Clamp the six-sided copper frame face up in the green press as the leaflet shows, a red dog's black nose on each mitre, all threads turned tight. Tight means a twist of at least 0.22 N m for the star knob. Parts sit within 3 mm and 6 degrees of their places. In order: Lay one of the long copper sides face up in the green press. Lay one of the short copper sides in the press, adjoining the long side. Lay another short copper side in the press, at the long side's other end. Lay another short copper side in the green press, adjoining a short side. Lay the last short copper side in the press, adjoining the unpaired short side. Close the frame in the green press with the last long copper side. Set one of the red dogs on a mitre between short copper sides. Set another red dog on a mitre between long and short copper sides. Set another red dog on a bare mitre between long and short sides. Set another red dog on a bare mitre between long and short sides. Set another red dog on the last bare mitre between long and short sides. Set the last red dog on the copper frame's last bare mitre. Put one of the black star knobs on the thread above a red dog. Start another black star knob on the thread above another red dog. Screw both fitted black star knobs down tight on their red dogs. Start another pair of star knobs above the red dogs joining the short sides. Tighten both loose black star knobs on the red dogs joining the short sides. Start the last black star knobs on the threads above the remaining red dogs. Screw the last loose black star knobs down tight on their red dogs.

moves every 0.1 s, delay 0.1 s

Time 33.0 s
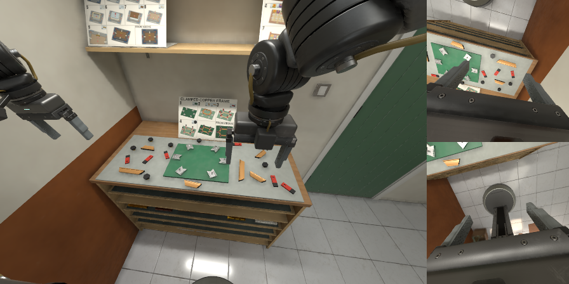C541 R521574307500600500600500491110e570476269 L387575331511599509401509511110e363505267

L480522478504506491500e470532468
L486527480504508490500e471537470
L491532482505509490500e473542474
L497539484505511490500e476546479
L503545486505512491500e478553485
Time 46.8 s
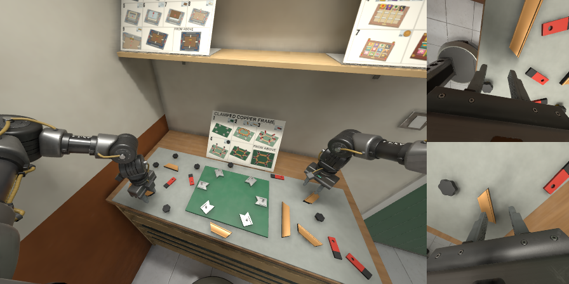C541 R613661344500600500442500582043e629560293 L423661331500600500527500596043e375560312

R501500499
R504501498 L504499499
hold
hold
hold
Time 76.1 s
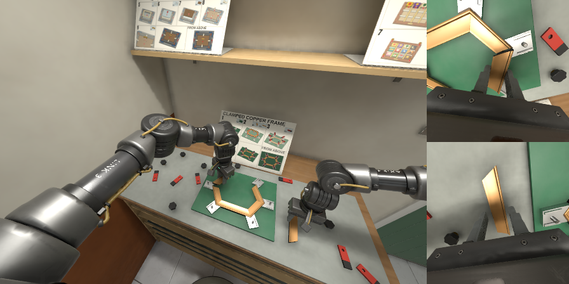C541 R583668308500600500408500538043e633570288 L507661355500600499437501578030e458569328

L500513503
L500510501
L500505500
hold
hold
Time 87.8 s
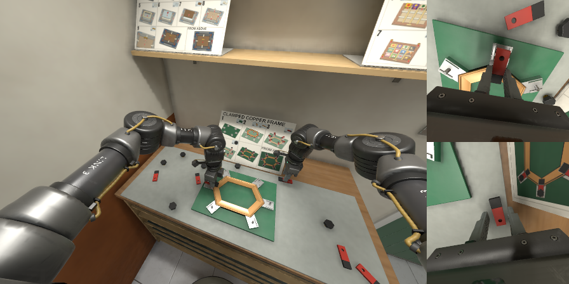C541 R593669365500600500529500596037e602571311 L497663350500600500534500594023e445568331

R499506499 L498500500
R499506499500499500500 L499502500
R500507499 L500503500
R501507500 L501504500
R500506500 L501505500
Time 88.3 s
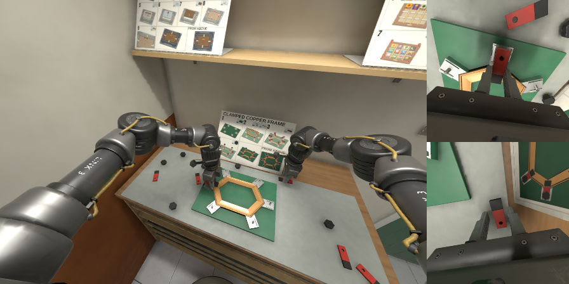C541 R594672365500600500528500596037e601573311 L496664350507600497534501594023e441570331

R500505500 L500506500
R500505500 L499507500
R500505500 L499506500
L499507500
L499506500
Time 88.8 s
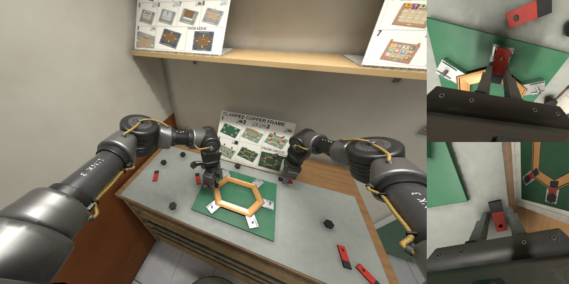C541 R593675365500600500528500596037e600575311 L497667350507600497534500594023e441572331

L499504500
hold
hold
R500501500500500500463
hold
hold
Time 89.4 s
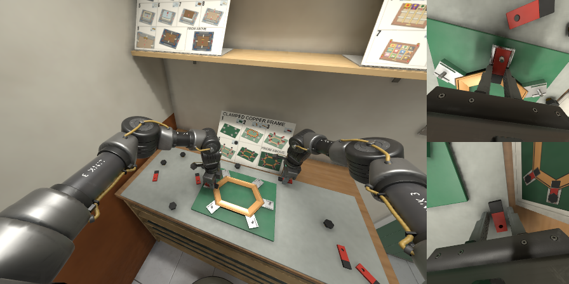C541 R593675365500600500528500596037e600575311 L496668351506600497534500594023e442572331

hold
hold
hold
hold
hold
hold
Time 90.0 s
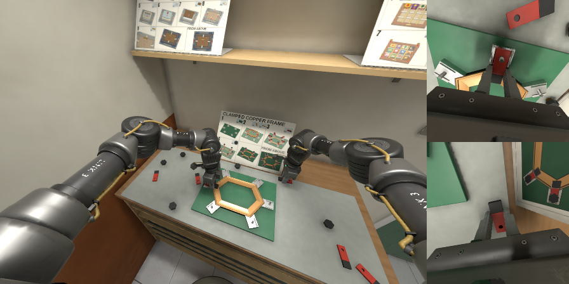C541 R593675365500600500528500596023e600575311 L496668351506600497534500594023e441572331

hold
hold
hold
L499501500500500500513
hold
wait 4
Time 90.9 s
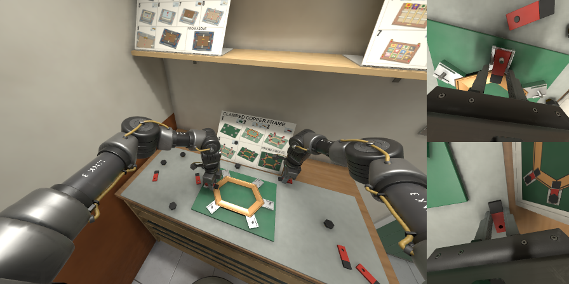C541 R594675365500600500528500596023e600575311 L496668350506600497534500594036e442573330

R500497500 L501497500
R500493500 L500492500
R498483499500499500500 L498486501500502500500
R495471498500497500500 L494481503500507501500
R485465496500490500500 L487483509501516501500
R468470491500479500500 L477489517501530501500
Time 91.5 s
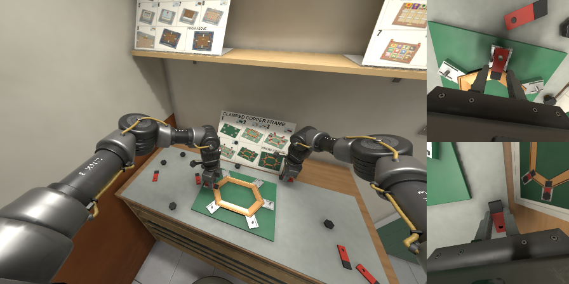C541 R593670365500600501526500596023e603571311 L496664351506600497537501593036e440569331

R450482486499468500500 L467497525501542501500
R436491483499458500500e482483510 L460499532501551501500e493481501
R430497482499454500500e473486513 L459501532501551501500
R430500481500454500500e469488514 L465502527502544501500
R442500483500461500500 L477508518502531501500
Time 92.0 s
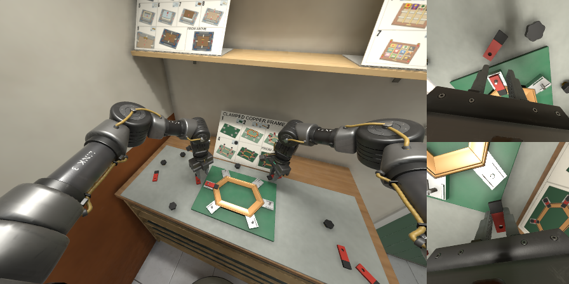C541 R569661358500600500473500596023e598561313 L480661363502600496587500550036e437561331

R459501488500472500500 L488515510502518501500
R476503493500483500500 L496520504502508501500
R489506497 L499517501502502500500e497517500
R497507499500498501500 L500510501502500500500e496513500
hold
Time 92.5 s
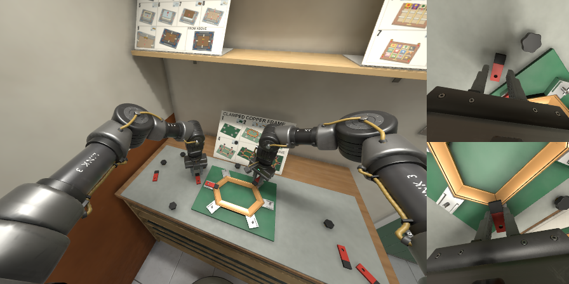C541 R551662353500600500435500576023e588560317 L474668368500600499598500521036e437564332

L500501499
hold
hold
R500500500
L500502500
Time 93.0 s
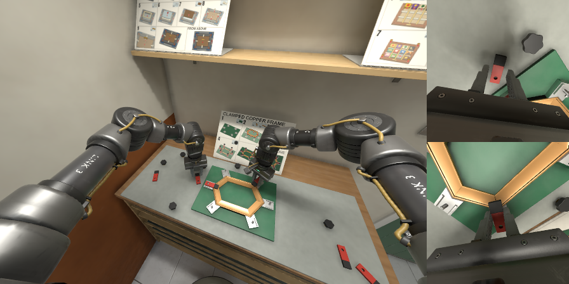C541 R551663353500600500435500576023e588561317 L474669368500600500598500522036e436566332

R500501499 L501504500
R500502499 L501506500
R500504499 L501506500
R500506500 L500506500
R500506500 L500506500
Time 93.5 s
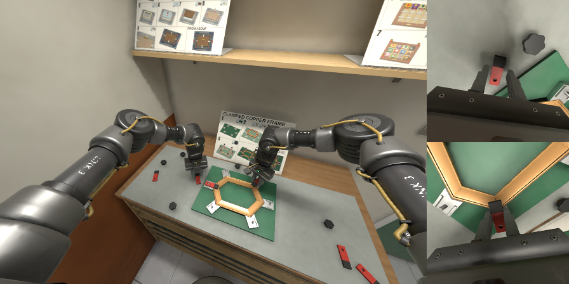C541 R551665353500600500435500576023e588562317 L474671368500600500598500522036e437568331

R500506500 L499506500
R500506500 L499506500
R500506500 L500505500
R500506500 L500506500
R500505500 L500505499
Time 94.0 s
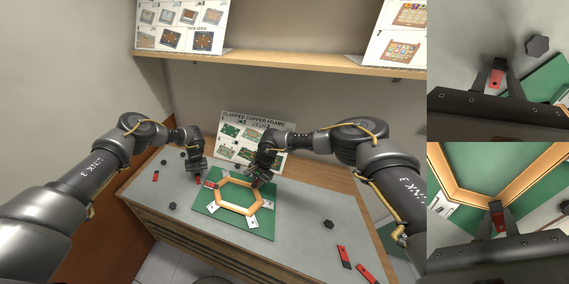C541 R551668353500600500435500576023e588564317 L474674368500600500598500522036e438570331

hold
hold
hold
L500499500500499500464
hold
hold
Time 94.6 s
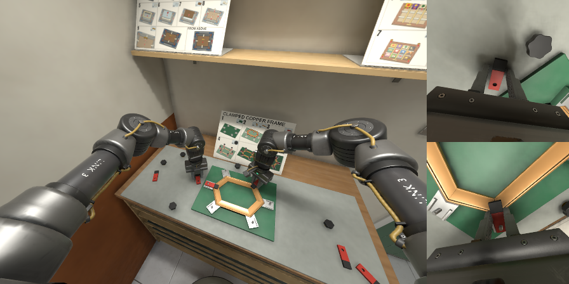C541 R551669353500600500435500576023e587565317 L474675368500600500597500522026e438571331

L500500500
hold
hold
hold
hold
R500500500500500500513
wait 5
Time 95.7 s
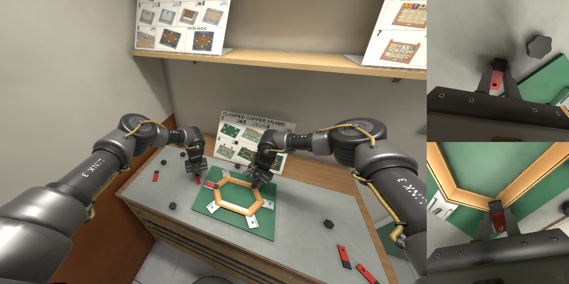C541 R551669353500600500435500576036e587565317 L474675368500600500597500522023e438571331

R500497499 L500498500
R500492499 L500493500
R501486498500501500500 L501484499500501500500
R504480495500505500500 L502471496500503500500
R512480487500513500500 L507466488500509500500
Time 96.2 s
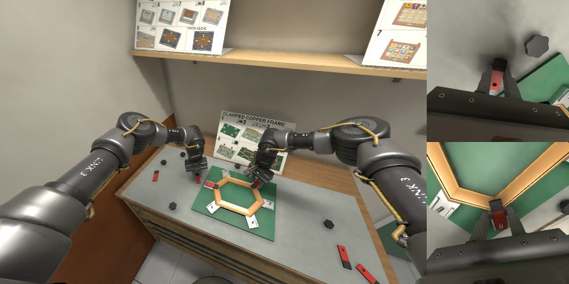C541 R551666352500600500435500576036e588563317 L474672368500600500598500522023e437569331

R523486474500525500500 L515470477500518500500
R535496462500536500500 L523482464500527500500
R542500454500544500500e555503474 L530491455500533500500
R546501450499548500500 L533497450499537500500
R546500448499550500500 L534499447499540501500e525489498
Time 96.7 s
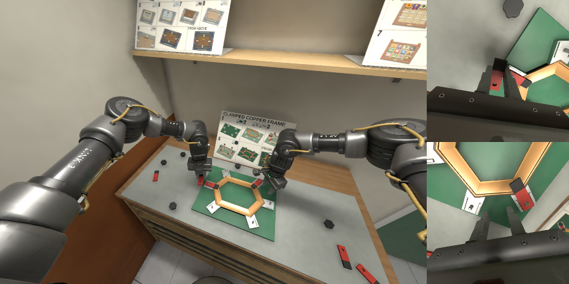C541 R563661340500600501475499597036e607560310 L482661356500600501599500489023e436558332

R547499448499551500500 L532500448499540500500e528488497
R546500448500551500500 L531500450500538500500
R547500447500551500500 L526501457500532500500
R547500447499551500500 L521500468500523500500
R546500448499551500500e543499443 L512502482499514500500
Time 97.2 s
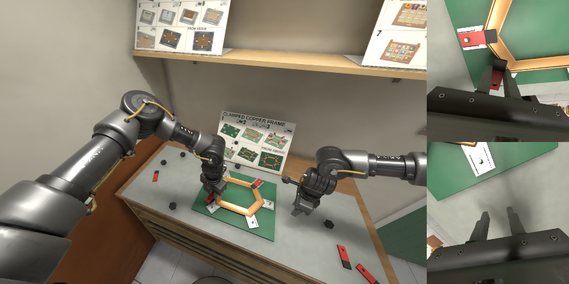C541 R588661313500600501562499578036e637563284 L498661330499600501571501430023e451554330

R546500449499551500500 L505505492
R545500449500551500500 L500506498
R545500449499550500500
R542501452499545500500
R535503461500538500500
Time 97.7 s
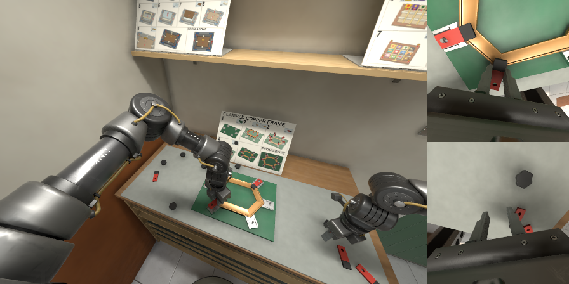C541 R609661290500600500599500513036e652564258 L501663327499600500565500424023e453555329

R524509472500527500500
R513517486500515500500
R505520495
R501516500500501500500
R500510500
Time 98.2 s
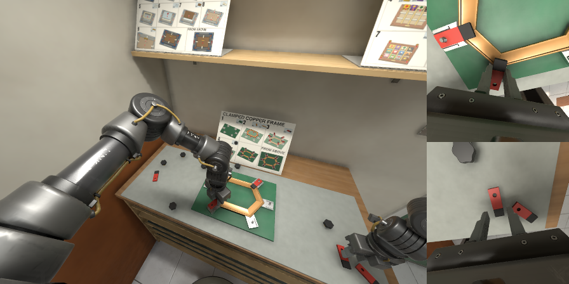C541 R619667279500600500596500473036e656566242 L501663327499600500565500424023e453555330

R500504500500500500500
hold
hold
hold
hold
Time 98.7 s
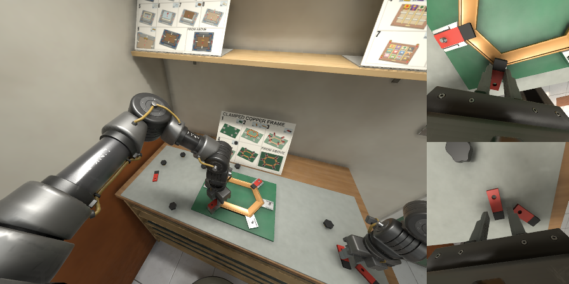C541 R620669279500600500596500473036e656567243 L501663327499600500565500424023e453555330

hold
R500501499 L500500499
R499503499 L500501499
R499505499 L500502499
R498506499 L500504500
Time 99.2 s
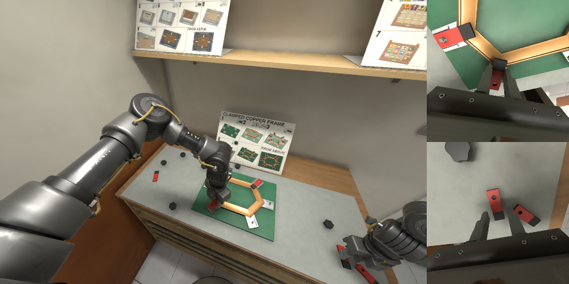C541 R619670279500600500596500473036e656567243 L501664327499600500565500424023e453555330

R498506499 L500505500
R499506500 L500506500
R500506500 L500506500
R500506500 L500506500
R499505500 L500506500
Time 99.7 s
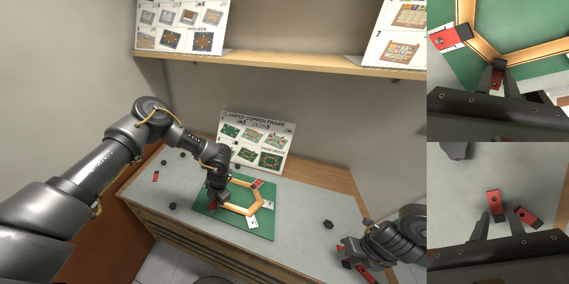C541 R619673278500600500596500473036e656568244 L501666327499600500565500424023e454557329

R500505500 L500506500
R500505500 L500506500
R500504499
hold
hold
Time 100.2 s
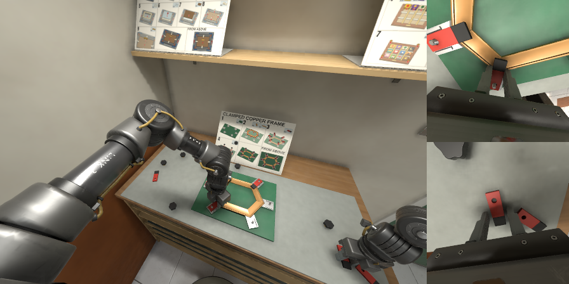C541 R619676278500600500596500473036e655569245 L501669327499600500565500424023e454560329

R500500500500500500464
hold
hold
hold
hold
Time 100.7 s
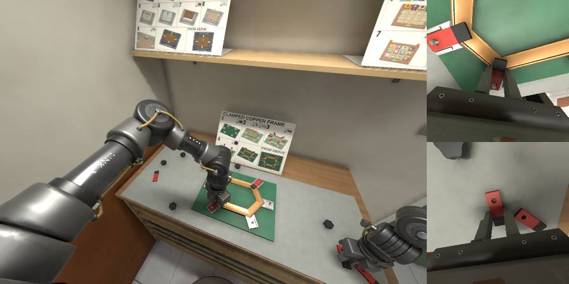C541 R619676278500600500596500473023e655569245 L501669327499600500565500424023e454560329

hold
L499500500500500500513
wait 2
L500500499
R500497500 L500498499
R500493500 L500492500
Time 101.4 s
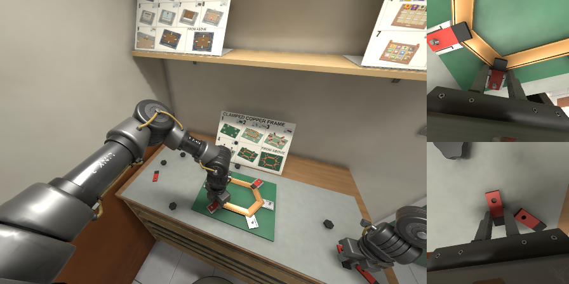C541 R619676278500600500596500473023e655569245 L501669327499600500565500424036e454560329

R499484500500499500500 L499486501500498500500
R496471501500496500500e502488495 L495481502500494500500
R489465505500488500500e502486501 L488482505500484500500
R479470509500475500500e497489517 L478488512501470500500
R468481514500461499500 L468496517500458500500
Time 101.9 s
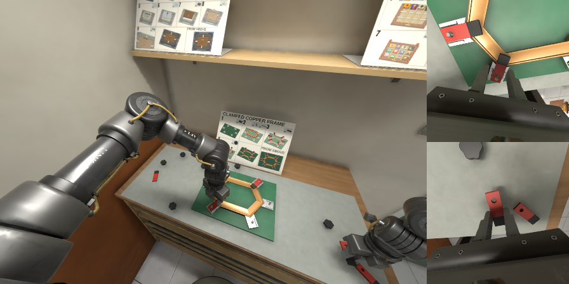C541 R616664280499600500599501483023e656565243 L498661329499600500575501434036e450555330

R459491519499449499500 L461501521500448500500
R454497522499443499500 L458501523500443499500e455508503
R453500522500441500500 L457501523500442500500e455505502
R453500520500440501500 L457500522500442500500e457507499
R453500520500440501500 L457499521500441500500e457507497
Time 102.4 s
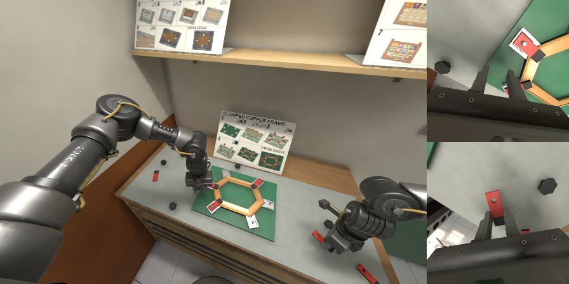C541 R597661288500600500576500565023e649564266 L480661338500600500599500516036e431557331

R453500521500440500500 L457500521500441500500
R453500521500441500500 L458500522500442500500
R452499522500441500500e458500549 L457500523500442501500
R453500521500441500500e456498545 L458500522500442501500
R453499521501440501500 L458500522500441501500
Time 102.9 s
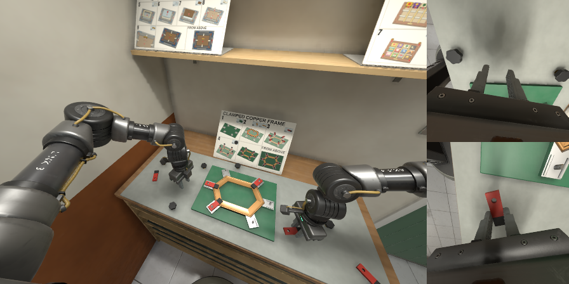C541 R572661299500600499477501597023e626565296 L457661350500600499533501594036e409562328

R453500520501440501500 L458500522500441500500
R453500521500441500500 L458500521500441500500
R453500521500441500500e451498530 L458500522501441500500e476506491
R454499521500442500500e452496526 L458500522501442501500e480504491
R456499519501444501500e455495521 L458500522500442501500e484506493
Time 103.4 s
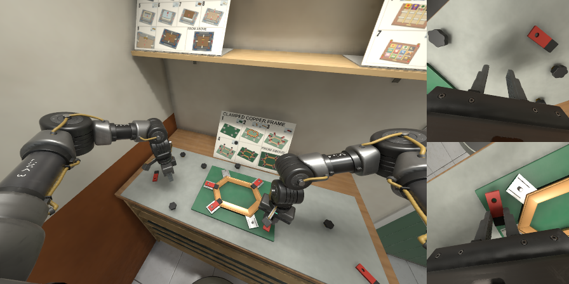C541 R551661308500600500410500543023e608566309 L439661359500600500447500585036e398565324

R463500516501452501500 L458499522500442500500e484508492
R474501512500466500500 L458499522500443500500e487508493
R485503507500480500500 L462501520501447500500e491506496
R494506503500491500500 L469503516500456501500e496508496
R499506500 L479508511500469501500e500510498
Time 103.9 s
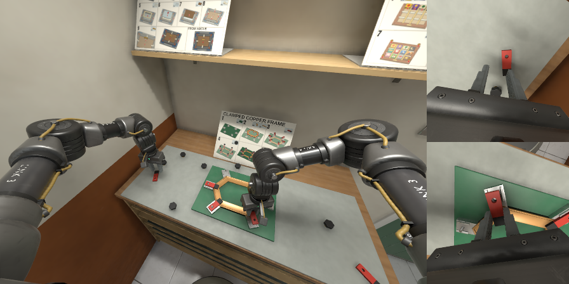C541 R537662314500600500402500482023e591565316 L417662370501600500400501501036e391569321

R501504500 L489516506500483500500e503513500
L496520503501493500500
L498517501
L500510500
hold
